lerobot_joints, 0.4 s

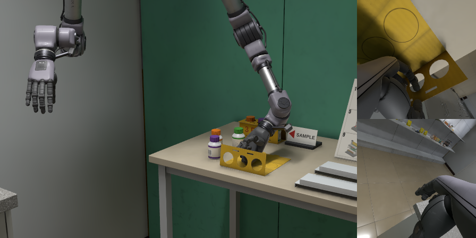R joints -26 7 132 3 -68 5, 330 -290 272, 0 0 -100, 100 0 0, 96, tips 15 -12 123, 26 105 124, 5 106 125, -16 106 122, -40 102 103. L joints -18 28 57 116 -59 65, 245 323 65, 68 -72 9, 8 19 98, 8, tips 15 -29 109, 22 -60 112, 5 -45 63, -12 -43 56, -28 -40 51. Torso joints 757. Base. Camera 2057 35 676, -96 4 -26, 5 100 -2
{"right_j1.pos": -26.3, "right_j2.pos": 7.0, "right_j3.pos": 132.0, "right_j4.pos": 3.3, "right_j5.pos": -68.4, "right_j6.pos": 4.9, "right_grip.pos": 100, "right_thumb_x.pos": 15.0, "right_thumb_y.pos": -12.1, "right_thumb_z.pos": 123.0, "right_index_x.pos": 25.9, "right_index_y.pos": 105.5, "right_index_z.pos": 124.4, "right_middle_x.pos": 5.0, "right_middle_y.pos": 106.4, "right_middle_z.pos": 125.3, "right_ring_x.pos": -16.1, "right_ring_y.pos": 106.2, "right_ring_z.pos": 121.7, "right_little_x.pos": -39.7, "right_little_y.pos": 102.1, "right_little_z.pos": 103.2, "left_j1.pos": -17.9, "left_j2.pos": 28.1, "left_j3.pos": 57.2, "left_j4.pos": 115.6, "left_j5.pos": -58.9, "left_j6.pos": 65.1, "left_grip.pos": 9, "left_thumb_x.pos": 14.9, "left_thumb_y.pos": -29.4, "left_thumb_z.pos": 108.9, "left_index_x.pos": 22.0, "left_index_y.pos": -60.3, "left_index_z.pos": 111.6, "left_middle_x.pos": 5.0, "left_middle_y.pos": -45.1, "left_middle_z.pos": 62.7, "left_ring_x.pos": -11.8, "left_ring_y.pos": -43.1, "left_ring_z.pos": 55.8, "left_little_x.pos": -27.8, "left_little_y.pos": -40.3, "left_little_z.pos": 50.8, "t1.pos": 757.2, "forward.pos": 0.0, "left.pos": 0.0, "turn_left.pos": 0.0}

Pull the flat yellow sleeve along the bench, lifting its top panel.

{"right_j1.pos": -26.3, "right_j2.pos": 7.0, "right_j3.pos": 132.0, "right_j4.pos": 3.3, "right_j5.pos": -68.4, "right_j6.pos": 5.0, "right_grip.pos": 100, "right_thumb_x.pos": 15.0, "right_thumb_y.pos": -12.0, "right_thumb_z.pos": 123.1, "right_index_x.pos": 25.9, "right_index_y.pos": 105.4, "right_index_z.pos": 124.4, "right_middle_x.pos": 5.0, "right_middle_y.pos": 106.3, "right_middle_z.pos": 125.3, "right_ring_x.pos": -16.1, "right_ring_y.pos": 106.2, "right_ring_z.pos": 121.8, "right_little_x.pos": -39.7, "right_little_y.pos": 102.0, "right_little_z.pos": 103.2, "left_j1.pos": -25.1, "left_j2.pos": 26.2, "left_j3.pos": 80.6, "left_j4.pos": 84.2, "left_j5.pos": -48.9, "left_j6.pos": 99.9, "left_grip.pos": 10, "left_thumb_x.pos": 15.1, "left_thumb_y.pos": -27.9, "left_thumb_z.pos": 108.8, "left_index_x.pos": 22.5, "left_index_y.pos": -62.3, "left_index_z.pos": 111.5, "left_middle_x.pos": 5.0, "left_middle_y.pos": -44.6, "left_middle_z.pos": 64.2, "left_ring_x.pos": -11.8, "left_ring_y.pos": -42.7, "left_ring_z.pos": 56.8, "left_little_x.pos": -27.7, "left_little_y.pos": -39.8, "left_little_z.pos": 51.8, "t1.pos": 757.1, "forward.pos": 0.0, "left.pos": -0.1, "turn_left.pos": 0.0}
